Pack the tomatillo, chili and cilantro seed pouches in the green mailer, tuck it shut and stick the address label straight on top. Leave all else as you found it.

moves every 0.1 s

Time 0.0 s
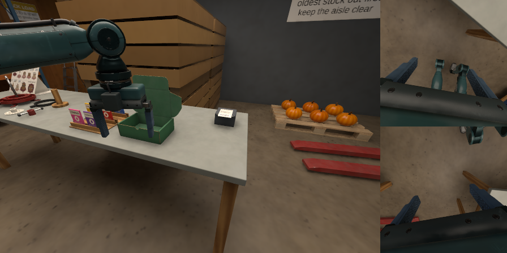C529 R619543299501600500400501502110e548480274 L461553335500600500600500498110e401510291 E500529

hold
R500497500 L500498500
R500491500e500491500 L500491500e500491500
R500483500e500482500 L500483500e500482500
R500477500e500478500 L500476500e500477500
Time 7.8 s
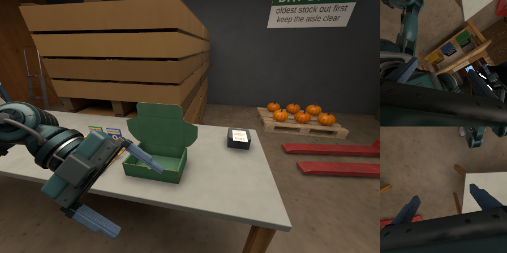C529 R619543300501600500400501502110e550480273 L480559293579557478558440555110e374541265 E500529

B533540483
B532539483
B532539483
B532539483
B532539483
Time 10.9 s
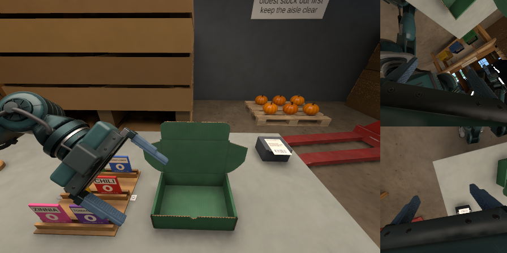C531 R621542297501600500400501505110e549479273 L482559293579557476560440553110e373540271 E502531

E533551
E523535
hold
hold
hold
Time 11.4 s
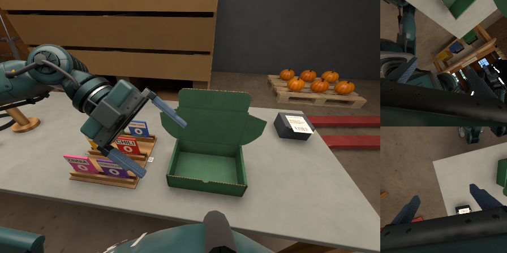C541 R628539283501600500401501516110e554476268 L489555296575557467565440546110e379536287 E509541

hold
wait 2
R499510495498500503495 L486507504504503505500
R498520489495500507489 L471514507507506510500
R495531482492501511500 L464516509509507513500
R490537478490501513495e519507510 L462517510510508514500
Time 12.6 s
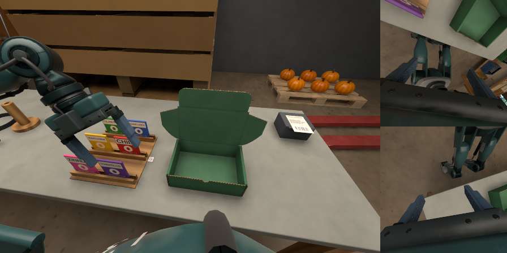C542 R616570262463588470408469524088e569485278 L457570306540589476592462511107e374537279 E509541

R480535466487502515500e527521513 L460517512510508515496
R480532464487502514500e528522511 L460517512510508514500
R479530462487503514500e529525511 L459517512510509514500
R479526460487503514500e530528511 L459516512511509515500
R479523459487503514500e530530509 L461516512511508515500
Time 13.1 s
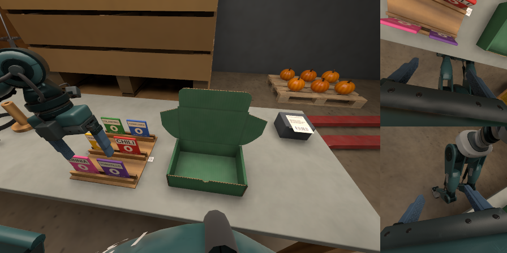C542 R604586242440565454420453538088e584497284 L435579313513599491599486491106e371539272 E509541

R480519456487503514500e531532506 L465514511509507513500
R481515454487503514500e532533502 L471511509507506510500
R482510452488504514500 L483506505505504506500
R483505451488504514500 L494502501502501503500
R486500450488505514500
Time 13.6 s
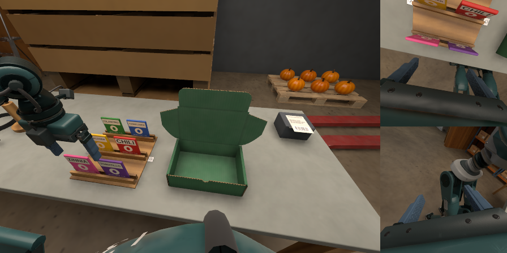C542 R594592216422535448438444555088e602516285 L425583316500600500599500484106e369540267 E509541

R488495449488505514500e535537483
R490490449488506513500 L500500500
R491485449488507513500
R492479451489508513500
R493473452489509513500e528527466
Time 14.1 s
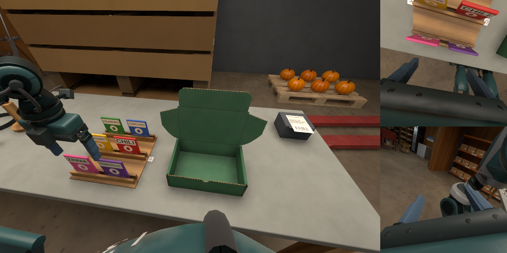C542 R589586192411506454459445573088e619536272 L425583316500600500599500484106e369540267 E509541

R494467456490510513500e525521464
R494461460491511512500e521516464
R495455466491512510500e517513465
R497451472491513509500e514507468
R498448479492514508500
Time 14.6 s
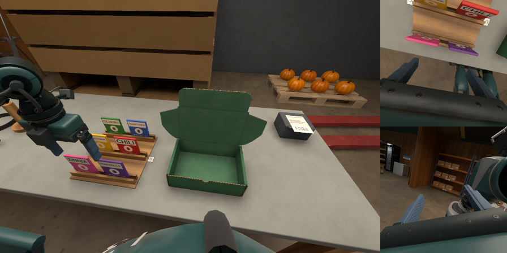C542 R586561170405478479491454588088e630544253 L425583316500600500599500484106e369540267 E509541

R499446484493514506500
R500444491494514503500
R501444497495515501500
R501444503495514500500
R501445509495513498500
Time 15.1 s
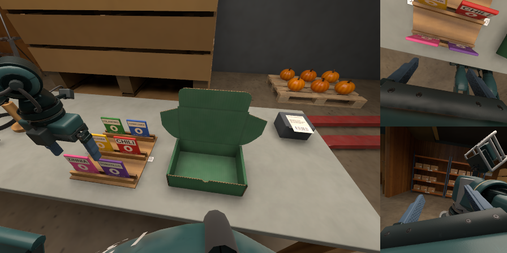C542 R586531168404475508517463591088e633545239 L425583316500600500599500484106e369540267 E509541

R501446515495512496500
R502448519495511494500
R502451523495507492500
R503453527495503491500
R503455531495500491500
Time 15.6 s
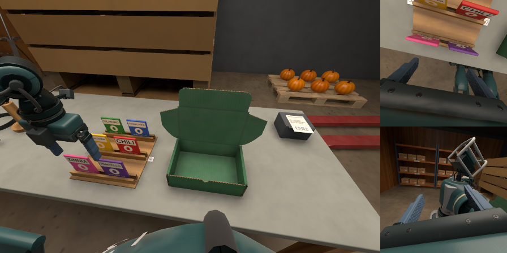C542 R587503180403490523525469592088e634544233 L425583316500600500599500484106e369540267 E509541

R504459533495497492500
R506462537495494494500
R507464540496493495500
R506467542497492496500
R506470544497492497500
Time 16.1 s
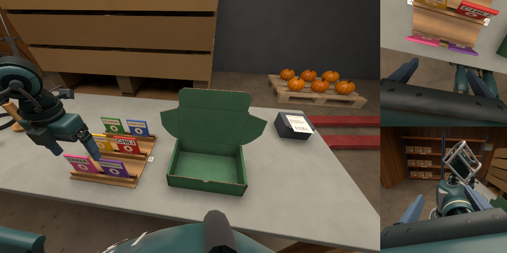C542 R590484202401503512511474596088e634545235 L425583316500600500599500484106e369540267 E509541

R508473547497493499500e499499509
R510475549498493501500
R510479550499494502500
R509482552500497503500
R505486554500502502500
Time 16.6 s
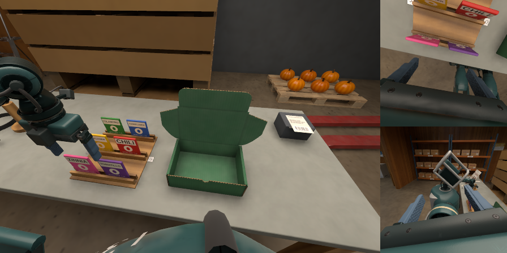C542 R596472229400501502502477597088e634544239 L425583316500600500599500484106e369540267 E509541

R502489556498506500500
R498495557497509498500
R494500559495511496500
R490506558493511494500
R487510557491510493500
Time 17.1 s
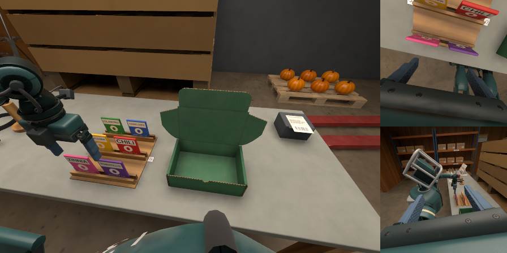C542 R593472260402510518516485598088e633541242 L425583316500600500599500484106e369540267 E509541

R486517554490510493500
R488524552490510492500
R493531549490509492500
R497537546491508492500
R500542542491508491500
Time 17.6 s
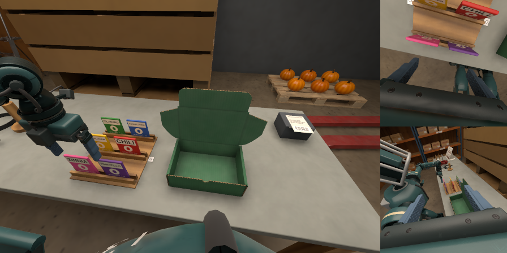C542 R589488287408528529530499595088e632543246 L425583316500600500599500484106e369540267 E509541

R501545538491507491500
R503548534492506491500
R505551531493504490500
R507552527494502490500
R507553524495500491500
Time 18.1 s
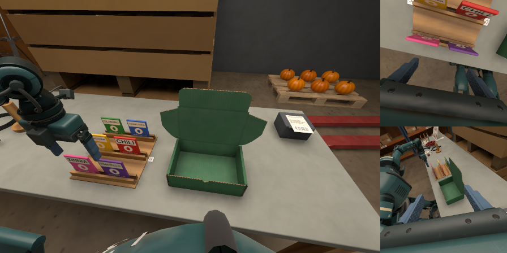C542 R592515304417547530537506593088e632550244 L425583316500600500599500484106e369540267 E509541

R507553521497498492500
R507554519498495494500
R506554517500494498500
R505552517501493501500
R504547515502494503500
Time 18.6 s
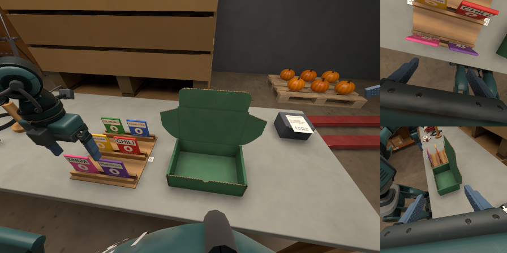C542 R595544314417551522528505596088e631560242 L425583316500600500599500484106e369540267 E509541

R504540514502496504500
R503530511501497504500
R502520507501498503500
R501510504
hold
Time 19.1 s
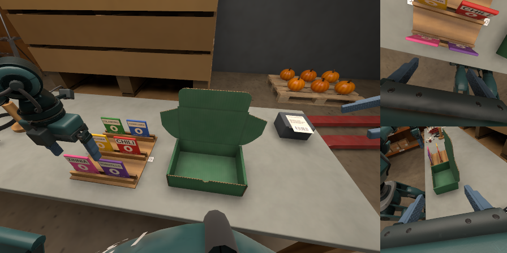C542 R596556318413546519524505597088e629567243 L425583316500600500599500484106e369540267 E509541

R500500500500500500500
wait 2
Re504492495
Re508483489
Re509478487
Re508477488
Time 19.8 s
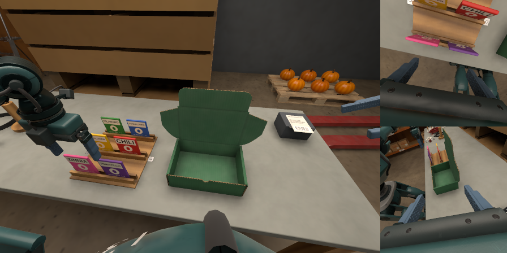C542 R596555318413546519524505597088e631561239 L425583316500600500599500484106e369540267 E509541

Re506479490
Re505481492
Re504482492
Re503484493
Re502487496
